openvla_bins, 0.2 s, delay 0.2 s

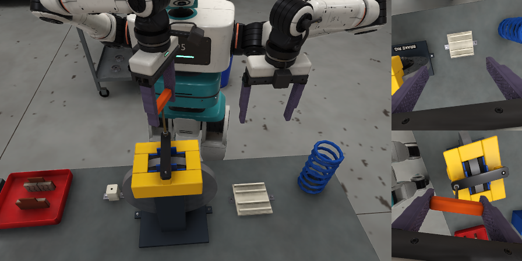R -80 -53 641, 0 69 72, -35 68 -65, 83. L 179 -38 686, 0 69 73, 100 -6 5, 108. Base. Camera 1641, 0 -69 -73

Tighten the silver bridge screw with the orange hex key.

128 128 129 128 71 69 145 128 128 128 128 128 128 214 128 128 128
